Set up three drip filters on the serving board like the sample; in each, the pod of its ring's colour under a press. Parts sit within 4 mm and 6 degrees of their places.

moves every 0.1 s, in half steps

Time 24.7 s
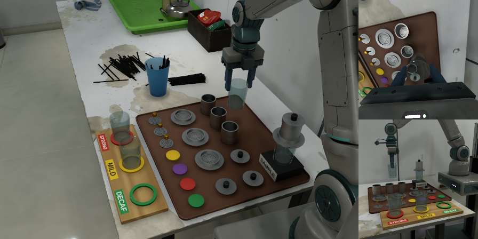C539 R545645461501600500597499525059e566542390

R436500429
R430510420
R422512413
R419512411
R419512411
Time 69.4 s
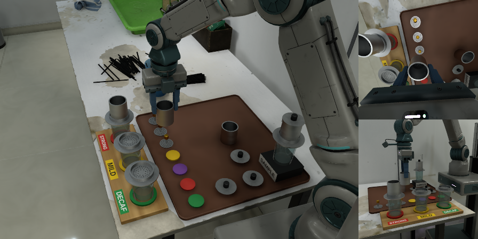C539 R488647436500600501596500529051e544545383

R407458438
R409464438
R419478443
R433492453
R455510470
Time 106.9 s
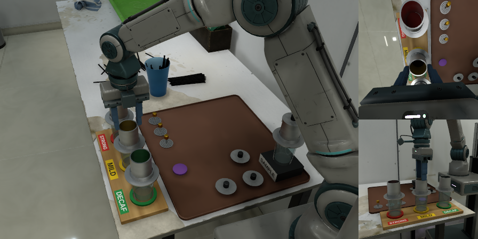C539 R467646417500600501594500535048e535547377

R500492500
R500484500
R501472504
R505464511
R511466524
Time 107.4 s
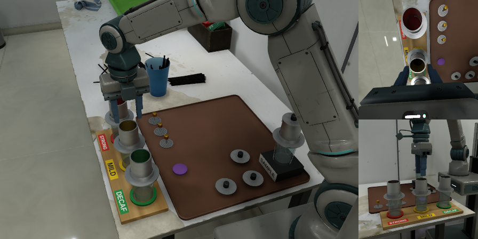C539 R468640419500600501594500535048e536546376

R517478537500500500478
R525500554
R532520567
R536540579500502500500
R540554584
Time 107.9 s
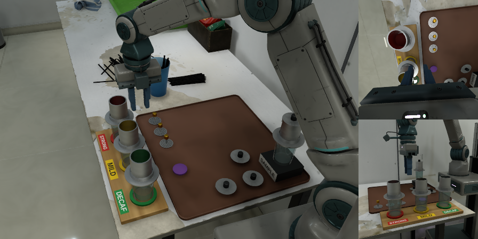C539 R475643434500600500594500535026e538548382

R540562584
R538564581
R535566575
R532570565
R524572551
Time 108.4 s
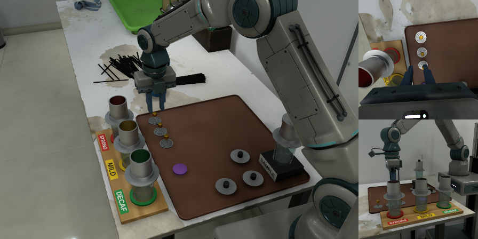C539 R484660453500600500594500534026e537557395

R517570537
R511560522
R505546511
R501526504
hold
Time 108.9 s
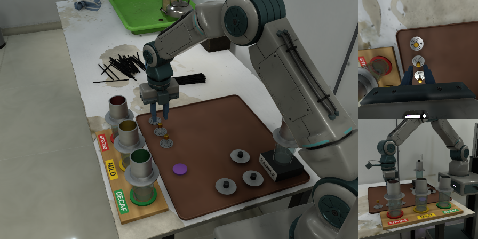C539 R486672457500600501594500535026e534564402

R502500500500502500500
hold
hold
hold
R500510498
R500522500
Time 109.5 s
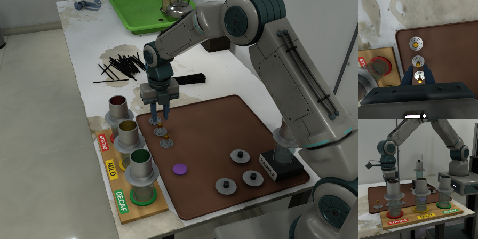C539 R486672457500600501594500534026e534565402

R500532500
R500532500
R500520500
R500508500
hold
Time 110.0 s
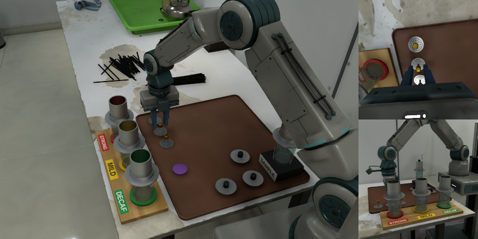C539 R486678457500600501594500534026e533568404

R500500500500500500485
R500500500
hold
R500500500500500500497
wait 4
R500496500
R500492500
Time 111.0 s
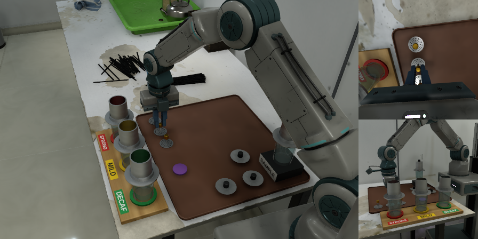C539 R486678457500600500594500534012e533568404

R500486500
R502478500
R502462500
R500440500
R498414500
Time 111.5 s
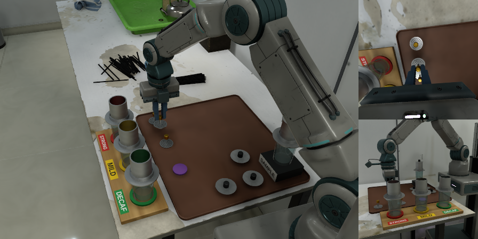C539 R486668457500600500594500534012e535564401

R496398499
R490394499
R482404496
R471414492
R461424491
